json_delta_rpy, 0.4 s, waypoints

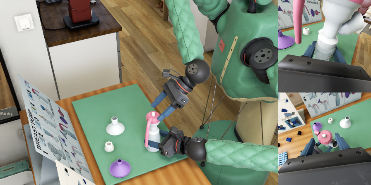R 605 395 206, 70 4 -71, 5 -100 -1, 67. L 627 390 64, 65 -71 -27, -74 -67 -1, 54. Camera 854 1265 1041, -16 -76 -64, -97 22 -2

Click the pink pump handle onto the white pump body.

{"right": {"position": {"x": -35.9, "y": -17.2, "z": 25.3}, "rotation": {"roll": -0.7, "pitch": 0.3, "yaw": 0.5}}, "left": {"position": {"x": 0.5, "y": 0.0, "z": 11.7}, "rotation": {"roll": 0.1, "pitch": 0.2, "yaw": -0.1}, "grip": 0.40}}
